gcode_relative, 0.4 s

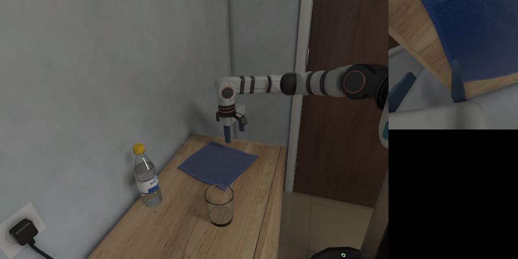R 371 -450 56, 0 1 -100, 87 49 0, 96. Camera 720 280 556, -24 -84 -48, -93 34 -12

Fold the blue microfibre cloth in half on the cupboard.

G91 G1 X-7.3 Y3.2 Z-18.9 A2.6 B1.4 C0.0 S25.1
